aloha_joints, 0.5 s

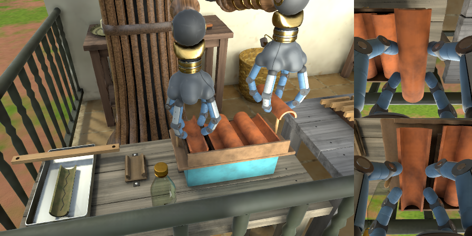R joints -73 51 98 68 -53 -66 -50, 628 97 174, 8 2 -100, 69 72 7, 56, tips 0 -39 178, 37 6 177, 4 37 177, -38 -6 177. L joints 18 7 -7 94 2 -96 -56, 610 348 221, 9 0 -100, -70 71 -6, 68, tips 0 44 178, 44 0 178, 0 -44 178, -44 0 178. Torso joints 625. Camera 1202 -33 655, -79 12 -60, 17 99 -3
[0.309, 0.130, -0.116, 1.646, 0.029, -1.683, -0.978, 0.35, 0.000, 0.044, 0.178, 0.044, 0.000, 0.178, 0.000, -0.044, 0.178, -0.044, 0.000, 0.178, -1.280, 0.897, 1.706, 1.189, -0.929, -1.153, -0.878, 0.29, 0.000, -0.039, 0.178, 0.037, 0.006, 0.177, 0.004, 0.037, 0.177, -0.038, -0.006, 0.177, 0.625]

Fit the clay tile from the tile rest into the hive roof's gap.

[0.309, 0.129, -0.116, 1.649, 0.029, -1.685, -0.978, 0.27, 0.001, 0.030, 0.174, 0.026, 0.010, 0.171, -0.009, -0.027, 0.171, -0.027, -0.008, 0.172, -1.239, 0.883, 1.706, 1.103, -0.951, -1.108, -0.853, 0.21, 0.000, -0.029, 0.174, 0.024, 0.000, 0.172, 0.000, 0.025, 0.172, -0.024, 0.000, 0.172, 0.624]
